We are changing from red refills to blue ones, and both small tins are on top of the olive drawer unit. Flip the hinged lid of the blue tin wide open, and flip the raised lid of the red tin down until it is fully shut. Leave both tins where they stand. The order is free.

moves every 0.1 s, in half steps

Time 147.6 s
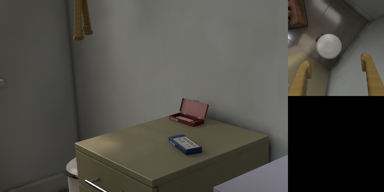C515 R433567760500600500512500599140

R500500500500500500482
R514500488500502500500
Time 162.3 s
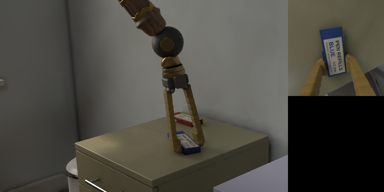C515 R529635600515599499593486534054

hold
hold
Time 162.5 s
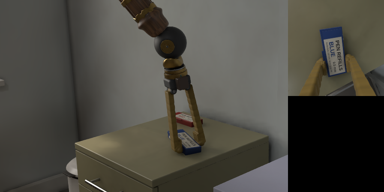C515 R529634600514599504593485535054

hold
hold
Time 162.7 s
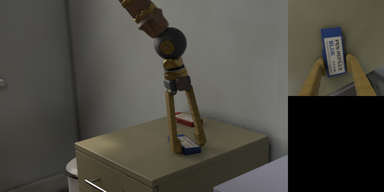C515 R529635600514599505593485535064

hold
R499498498498500504500
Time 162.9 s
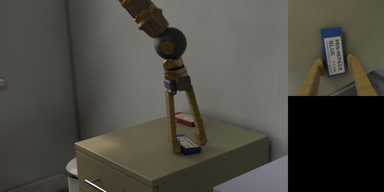C515 R529635600514599505593485534066

R500496500496500511500
R500496500495500512500
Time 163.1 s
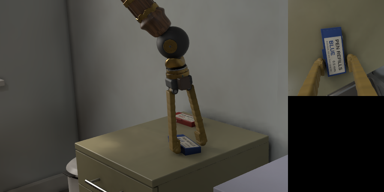C515 R529635600510599504593489535066

hold
hold
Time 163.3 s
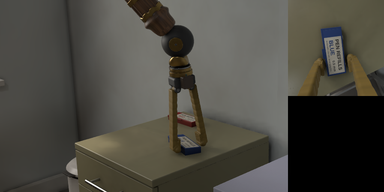C515 R529634600507600503593492535066

hold
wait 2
R498498501
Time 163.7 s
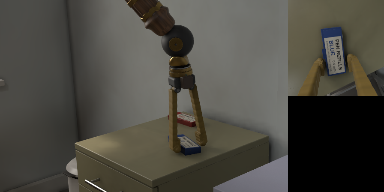C515 R529634600507600503593492535066

R496498501500502500484
hold
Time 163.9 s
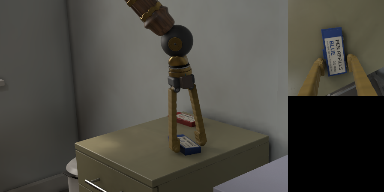C515 R528634600507600502594492534066

hold
hold
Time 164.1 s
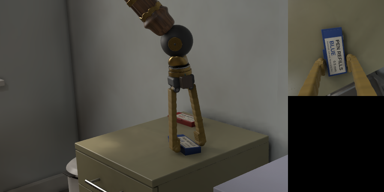C515 R528634600507600502594492534059

hold
hold
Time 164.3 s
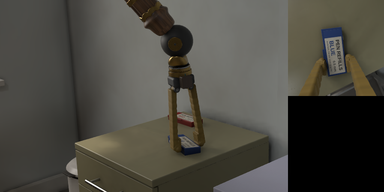C515 R528634600507600502594492534055

hold
hold
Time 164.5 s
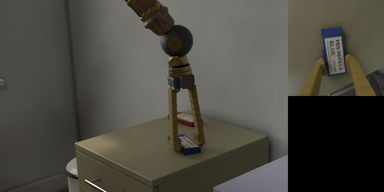C515 R528634600507600502594492534055

R500500500500500503500
R500496500496500514500
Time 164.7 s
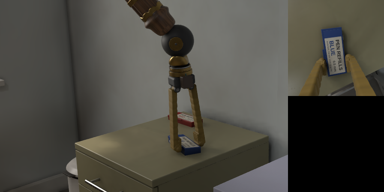C515 R528634600505600502594494534055

R500494500491500526500
R501492502488500532500
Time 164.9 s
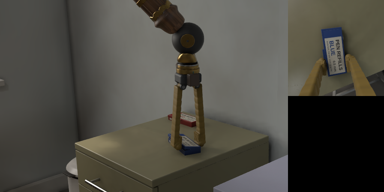C515 R528633601494600498594506534055

R501492502485500534500
R503492500486500536500
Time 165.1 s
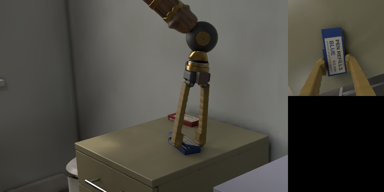C515 R528632601481598493592520534055

R503492500486500536500
R503492500486500536500
